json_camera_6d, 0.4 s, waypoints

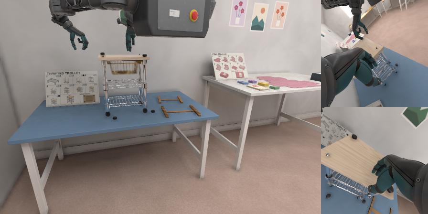R -207 -386 1205, -2 94 35, -26 -34 91, 42, tips 14 18 125, 24 75 125, 6 75 125, -10 40 66. L -542 -396 1207, 0 94 35, -100 0 0, 41, tips 15 -19 125, 23 -75 126, 6 -75 125, -10 -40 66. Base. Camera 529, 2 -94 -34
{"right": {"position": [-0.207, -0.386, 1.205], "rotation": [-0.967, 0.072, -0.246, -0.255, -0.338, 0.906], "gripper": 0.042, "thumb": [0.014, 0.018, 0.125], "index": [0.024, 0.075, 0.125], "middle": [0.006, 0.075, 0.125], "ring": [-0.010, 0.040, 0.066]}, "left": {"position": [-0.542, -0.396, 1.207], "rotation": [0.002, 0.353, -0.936, -1.000, -0.004, -0.003], "gripper": 0.041, "thumb": [0.015, -0.019, 0.125], "index": [0.023, -0.075, 0.126], "middle": [0.006, -0.075, 0.125], "ring": [-0.010, -0.040, 0.066]}, "base": [0.000, 0.000, 0.000]}

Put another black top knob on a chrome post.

{"right": {"position": [-0.093, -0.450, 1.268], "rotation": [-0.969, 0.068, -0.239, -0.248, -0.339, 0.907], "gripper": 0.043, "thumb": [0.015, 0.018, 0.124], "index": [0.024, 0.075, 0.125], "middle": [0.006, 0.076, 0.125], "ring": [-0.010, 0.040, 0.066]}, "left": {"position": [-0.542, -0.396, 1.208], "rotation": [0.002, 0.353, -0.936, -1.000, -0.004, -0.003], "gripper": 0.041, "thumb": [0.015, -0.019, 0.125], "index": [0.023, -0.074, 0.126], "middle": [0.006, -0.075, 0.125], "ring": [-0.010, -0.040, 0.066]}, "base": [0.000, 0.000, 0.000]}
